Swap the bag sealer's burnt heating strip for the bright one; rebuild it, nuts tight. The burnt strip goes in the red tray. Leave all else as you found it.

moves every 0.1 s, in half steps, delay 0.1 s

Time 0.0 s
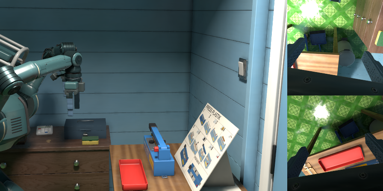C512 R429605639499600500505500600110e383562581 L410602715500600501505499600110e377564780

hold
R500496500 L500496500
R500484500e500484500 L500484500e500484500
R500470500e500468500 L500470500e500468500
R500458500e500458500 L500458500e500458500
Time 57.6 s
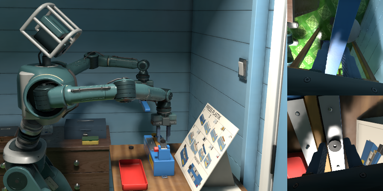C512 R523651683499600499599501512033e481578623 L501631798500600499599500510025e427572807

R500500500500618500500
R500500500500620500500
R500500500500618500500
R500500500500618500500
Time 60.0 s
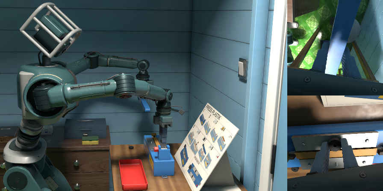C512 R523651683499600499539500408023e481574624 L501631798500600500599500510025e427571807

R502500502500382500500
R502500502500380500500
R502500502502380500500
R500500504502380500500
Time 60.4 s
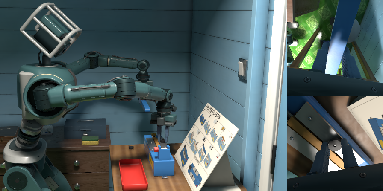C512 R523651682499600499596500473023e481576623 L501631798500600499599500510025e427571807

R500500504500382500500
R500500504500380500500e500504500
R500500502500380502500
R498500502500380502500
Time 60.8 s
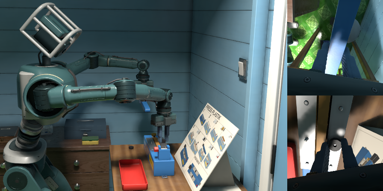C512 R523651682500600499582501558023e482578622 L501631798500600500599500510025e427571807

R498500502500380502500
R498500502500382502500
R498500502500380500500
R498500502500380500500
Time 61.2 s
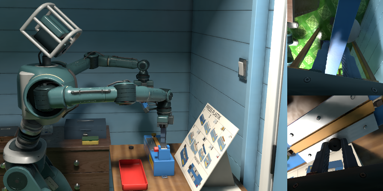C512 R524651683500600500517500598023e482580622 L501631798500600499599500510025e427571807

R498500500498390500500e500500502
R498500500498430500500
R498500500498474500500
hold
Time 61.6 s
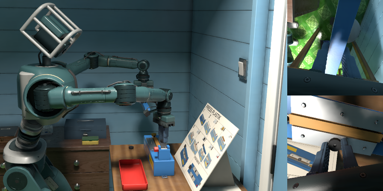C512 R524651683500600500446500584023e482581621 L501631798500600499599500510025e427572807

hold
R498500500500550500510
R498500500500600500500
R500498500500618500500
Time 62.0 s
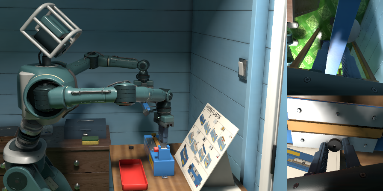C512 R523651683499600500467500594033e482581621 L501631798500600499599500510025e427572807

R500498500500620500500
R500500498500620500500
R500500498500620500500e498486502
R500500500500618498500
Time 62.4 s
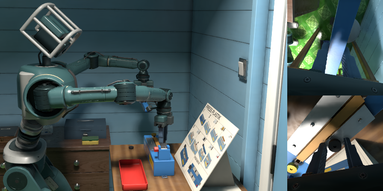C512 R523651683499600500553501585033e482580622 L501631798500600500599500510025e427572807

R500500500500618498500
R500500500502620500500
R502500500502620500500
R500500500500618500500
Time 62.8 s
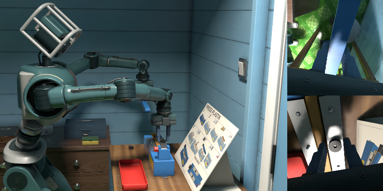C512 R523651683499600500599501512033e481578623 L501631798500600500599500510025e427572807

R498500500500618500500e499484506
R500498500500618498500
R500498500500620498500
R500500500500620500500
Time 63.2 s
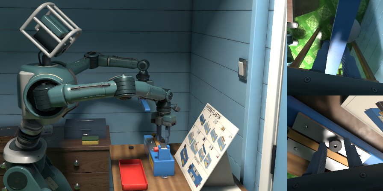C512 R523651683500600499571500430033e481575624 L501631798500600500599500510025e427571807

R500500500502618500500
R500500498500618500500
R498500498500618500500
R500500500500618500500e497484510
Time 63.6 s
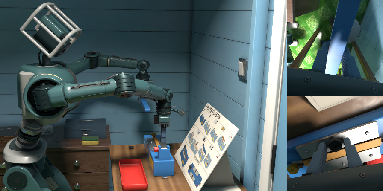C512 R523651683499600500490499401033e481573625 L501631798500600500599500510025e427571807

R500500502500618500500
R500498500500620498500
R500498498500618498500
R500500500500620500500
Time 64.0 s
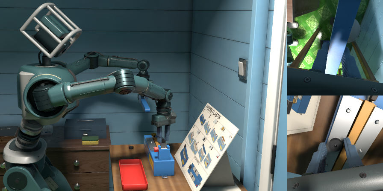C512 R523651683500600499416499446033e480570626 L501631798500600499599500510025e427571807

R500500500502602500467
R500500500500520500500
R500500498500432500500
R500500500500388500500e503510494
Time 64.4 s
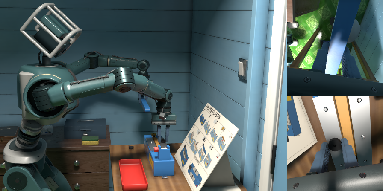C512 R523651683499600499402499482024e480568628 L501631798500600499599500510025e427571807

R500500500500380500500
R500500500500382500500
R502500500500380500500
R502500500498380500500
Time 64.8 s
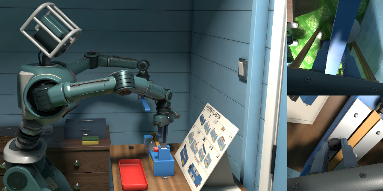C512 R523651683500600500452500412024e480570626 L501631798500600500599500510025e427571807

R502500500498380500500
R502500500500380500500
R502500500500382500500
R502500502500382500500
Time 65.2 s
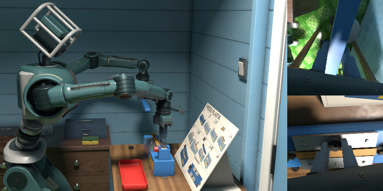C512 R523651683499600500539500408024e481574624 L501631798500600499599500510025e427571807

R502500502500380500500e500506498
R502500502500380500500
R500500502500380500500
R500500502500380500500
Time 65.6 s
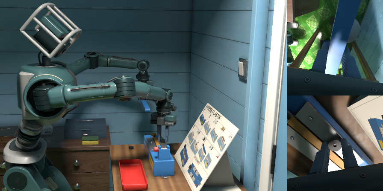C512 R523651682499600499592500462024e481576623 L501631798500600500599500510025e427572807

R500500502500380500500
R500500502500380500500
R500500502500382500500
R500500502500382502500e500502502
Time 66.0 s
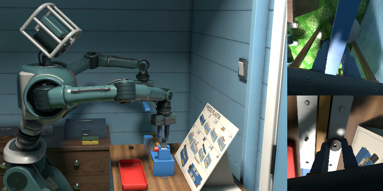C512 R523650683500600500581500558024e482579622 L501631798500600500599500510025e427572807

R498500502500382502500
R498500502498382500500
R498500502498380500500
R498500502498380502500
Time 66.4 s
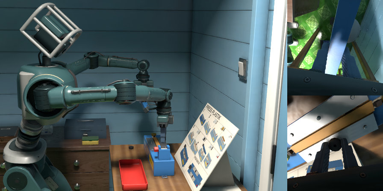C512 R524650683500600500507500600024e482580622 L501631798500600500599500510025e427572807

R498500500498388502500
R498500500500430500500
R498500500500474500500
hold
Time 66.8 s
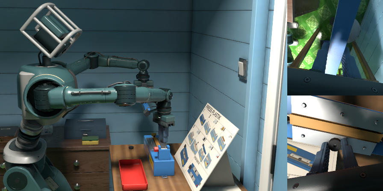C512 R523650683500600500445500584024e482581621 L501631798500600499599500510025e427572807

hold
R498500500500550500510
R498500500500600500500
R500500500500618500500e501488508
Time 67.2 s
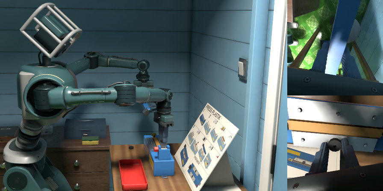C512 R523650683500600500457500590026e482581621 L501631798500600499599500510025e427572807

R502500500500620500500
R500500500500620500500
R500500498500620500500
R500498498500618498500
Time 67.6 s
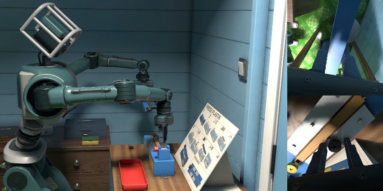C512 R523651683499600499543501590034e482579622 L501631798500600500599500510025e427571807

R500498500502620498500
R500500500502620500500e498488500
R500500498500620500500
R500500500500618500500
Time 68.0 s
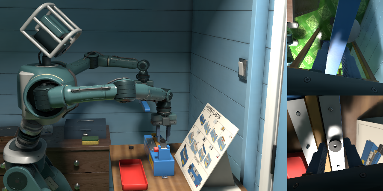C512 R523651683499600500599501512034e481578622 L501631798500600500599500510025e427571807

R500500502500618500500
R500500500500618498500
R500500500500618498500e496482504
R500500500502618500500
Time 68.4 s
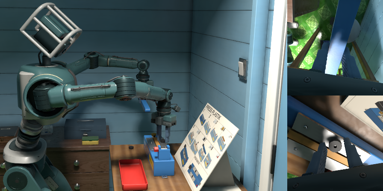C512 R523651683499600499579500438034e481576623 L501631798500600500599500510025e427571807

R500498500502618500500
R500500498500620500500
R498500500500618500500
R500500500500618500500
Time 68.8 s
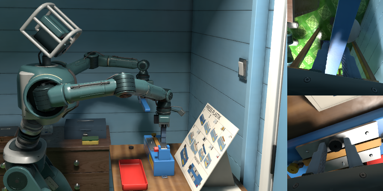C512 R523651683499600500490500400034e481573625 L501631798500600500599500510025e427571807

R500498500500620500500
R500500500500618500500e495480510
R498500500500618500500
R500500500500618500500
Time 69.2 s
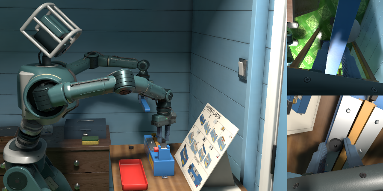C512 R523651683499600500416499445034e480570626 L501631798500600500599500510025e427571807

R500500500500602500467
R500498500500520500500
R500500498500440500500
R500500498500438500500
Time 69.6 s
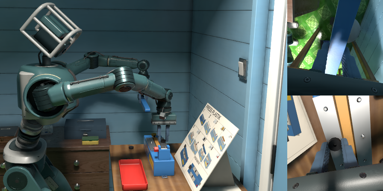C512 R523650683499600500402499482024e480567628 L501631798500600499599500510025e427571807

hold
hold
hold
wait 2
R502500498500450500500
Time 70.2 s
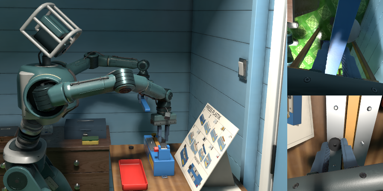C512 R523650683499600500407499463023e480569627 L501631798500600499599500510025e427571807

R502500498500400500500
R502500498500382500500
R502500500500380498500
R502500500500380498500
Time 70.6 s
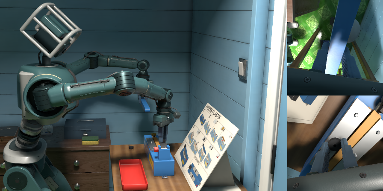C512 R523650683499600500452499412023e481571625 L501631798500600499599500510025e427571807

R502500500500382500500
R502500500500380500500e502508498
R502500502500380500500
R502500502500380500500
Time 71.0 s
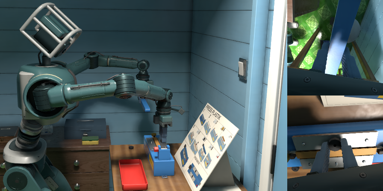C512 R523650683499600499539500408023e481574624 L501631798500600500599500510025e427571807

R502500502500380500500
R500500502502380500500
R500500502502380500500
R500500502500380500500
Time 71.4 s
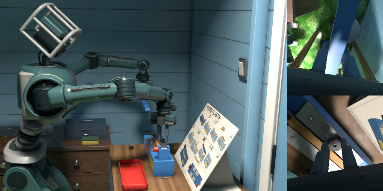C512 R523650683499600499596501473022e481576623 L501631798500600499599500510025e427571807

R500500502500382500500e500502500
R500500502500380500500
R500500502500380502500
R500500502500382502500
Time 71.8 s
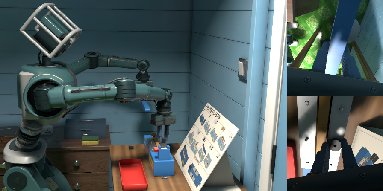C512 R523650683500600499588500548022e481578622 L501631798500600500599500510025e427572807

R500500502500382500500
R500500502500382500500
R498500502498380500500
R498502500498382500500
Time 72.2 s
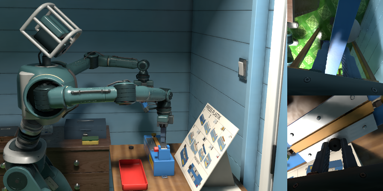C512 R523650683500600500507500600022e482580621 L501631798500600500599500510025e427572807

R500500500500388500500
R500498500500430502500
R500494500
R498494500500496500500
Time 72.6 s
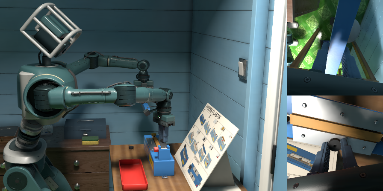C512 R523650683499600500445500584022e482582621 L501631798500600500599500510025e427572807

hold
R500500500
hold
R500498500
R500490500
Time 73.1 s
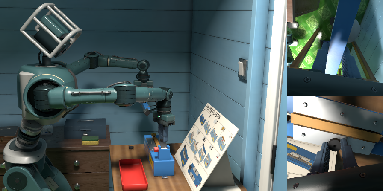C512 R523650683499600500445500583022e482582621 L501631798500600499599500510025e427572807

R498478500500502500500e498478500
R486470505500510500500e498474498
R473470516500524500500
R449482531500550500500
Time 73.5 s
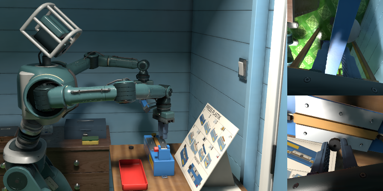C512 R522645683499600500447500585022e481578621 L501631798500600499599500510025e427571807

R424496545500574500500
R412510552500584500500
R410520552502586500500
R410526552502590500500
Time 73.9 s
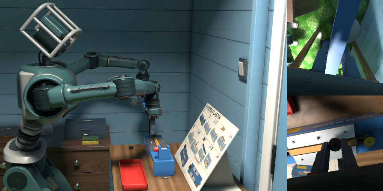C512 R508644692500600499493501600022e481575623 L501631798500600499599500510025e427571807

R412530552502588500500e500496540
R414536552500588500500e498498546
R416542550500590500500e496504551
R424548545502588502500e495510555
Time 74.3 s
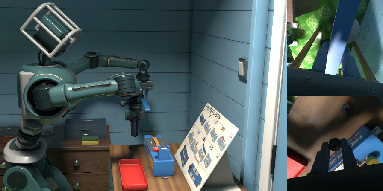C512 R488651704500600499556500583022e481574631 L501631798500600500599500510025e427571807

R431552540502586502500
R447552531500582500500
R462552521500570500500
R479546512502544500500
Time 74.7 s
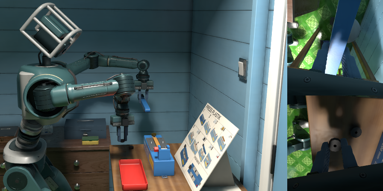C512 R473662712499600499594501533022e480577643 L501631798500600500599500510025e427571807

R490538505502520500500
R498528502
R500520500
R500510500
